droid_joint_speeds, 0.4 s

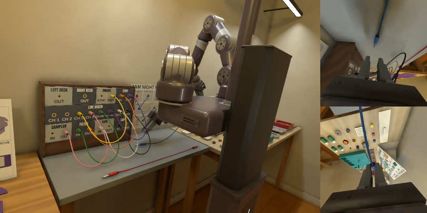R joints 10 20 15 127 102 -40 -29, 351 -385 298, 0 -64 -77, 100 0 0, 12. L joints -44 70 10 79 138 -54 -22, 408 24 94, 12 63 -77, -98 19 0, 22. Torso joints 833. Base. Camera -372 647 456, 72 -66 -21, -65 -75 12

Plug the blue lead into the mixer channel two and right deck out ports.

[0.00, 0.00, 0.00, 0.00, 0.00, 0.00, -0.01, 0.99, 0.00, 0.24, 0.00, -0.21, -0.02, 0.02, 0.02, 0.76, 0.000, 0.000, 0.000, 0.000]
